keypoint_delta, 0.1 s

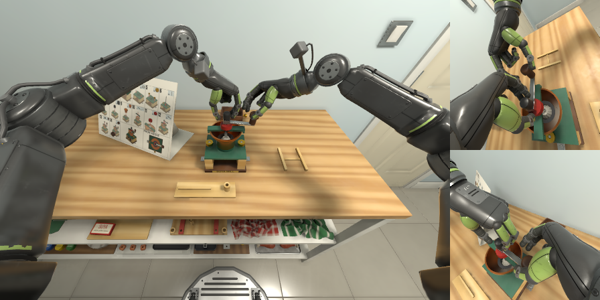R 81 272 434, -60 77 -22, -34 0 94, 37, tips 15 20 124, 24 73 125, 6 73 126, -10 41 66, -22 39 59. L 0 281 428, -2 100 -1, -93 -2 -38, 31, tips 15 -24 124, 23 -70 125, 6 -70 125, -10 -40 65, -22 -40 59. Base. Head 0 46. Camera 498, 0 72 70, 100 0 0

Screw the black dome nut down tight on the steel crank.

R500500500499500505502500496t500501501i500500500m500500500r500500500l501500499 L501500500518500485488500514t500500500i500500500m500501500r500500501l500500500 B500500500 E500500
